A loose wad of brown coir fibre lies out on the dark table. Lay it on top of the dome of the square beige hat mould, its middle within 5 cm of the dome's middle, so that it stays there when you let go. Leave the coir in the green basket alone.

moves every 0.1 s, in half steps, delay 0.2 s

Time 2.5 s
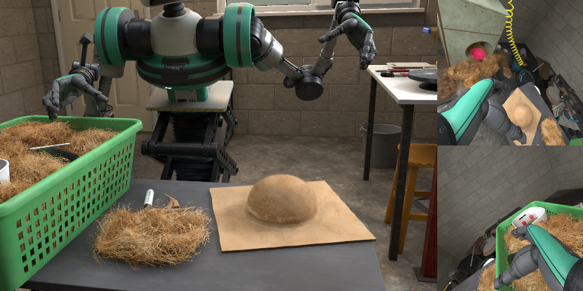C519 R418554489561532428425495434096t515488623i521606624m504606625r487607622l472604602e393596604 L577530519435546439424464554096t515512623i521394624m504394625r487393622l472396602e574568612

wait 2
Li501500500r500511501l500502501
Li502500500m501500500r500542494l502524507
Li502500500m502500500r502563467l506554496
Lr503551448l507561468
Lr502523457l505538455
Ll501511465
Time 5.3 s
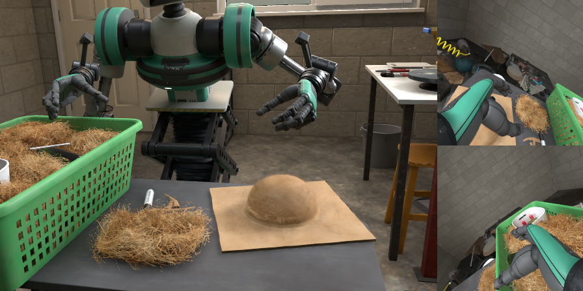C519 R418554489561533428425495434096t515488623i521606624m504606625r487607622l472604602e393596603 L525562473414545476471495595073t515497625i523409626m506409625r490460566l479461559e581567586

L406534459491512482500
L406536459495508484500
L406538459496504486500
L403540458497500488500
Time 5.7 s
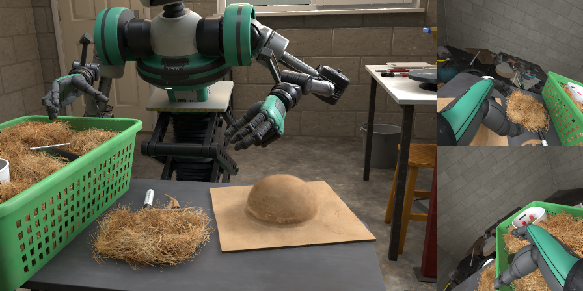C519 R418554489561533428425495434096t515488623i521606624m504606625r487607622l472604602e393596603 L502571462419556484484506599073t515497625i523409626m506409625r490460566l479461559e579565564

L406542459500496488500
L412544460501496490500
L420542462500496493500
L430540467499498496500
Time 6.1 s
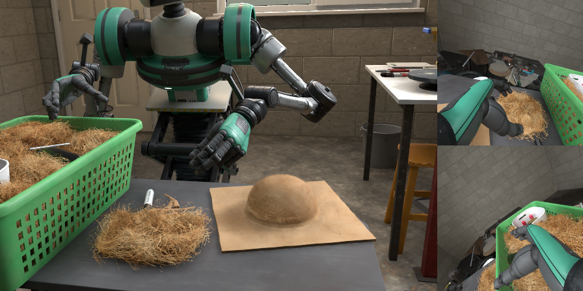C519 R418554489561533428425496434096t515488623i521606624m504606625r487607622l472604602e393596603 L485579454423562484485507599073t515497625i523409626m506409625r490460566l479461559e567573554

L445536471
L459530477499498498500
L476520485
L490508492
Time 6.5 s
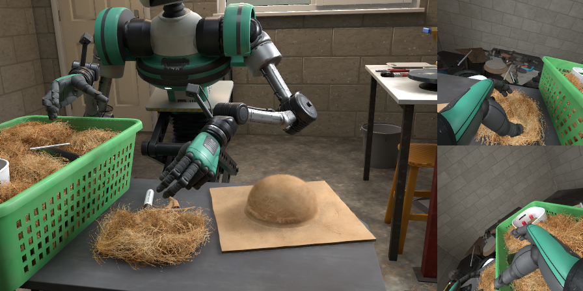C519 R418554489561533428425496434096t515488623i521606624m504606625r487607622l472604602e393596603 L471588447426565484485507599073t515497625i523409626m506409625r490460566l479461559e552579547

hold
hold
L500504500t500501500m500501500
L495528489t500496500i500504500m500505500
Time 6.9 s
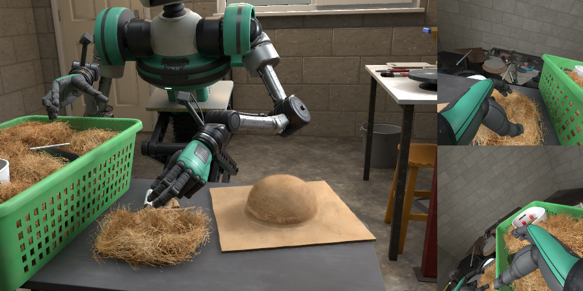C519 R418554489561532428425495434096t515488623i521606624m504606625r487607622l472604602e393596603 L467591445426565483484508598073t515497625i523409626m506409625r490460566l479461559e548580545

L491554479
L491568479i500504500m500505500
L493572486t500497500i500504500m500505500
L497562492t500497500i500504500m500505500
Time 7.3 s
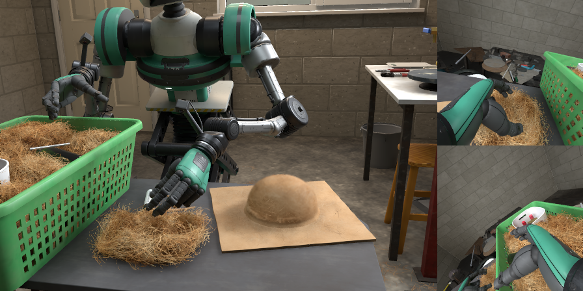C519 R418554489561533428425496434096t515488623i521606624m504606625r487607622l472604602e393596603 L466599442426565483484508598067t515494625i523413626m506413625r490460566l479461559e545582545

L499546498t500497500i500504500m500505500
L500524500t500496500i500504500m500505500
Li500505500m500505500
Lt499496500i500505500m500505500
